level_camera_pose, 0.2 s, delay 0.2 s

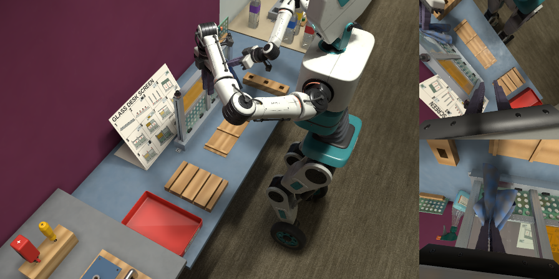R 80 1165 1450, -71 58 39, -48 0 -88, 5. L -13 988 1079, 0 100 0, 51 0 -86, 26. Base. Camera 2108, -1 77 64, 100 1 0
R520791612429558539452500412005 L497747520500600500551500414026 B500500500

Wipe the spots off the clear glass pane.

R511792600429557541451500413000
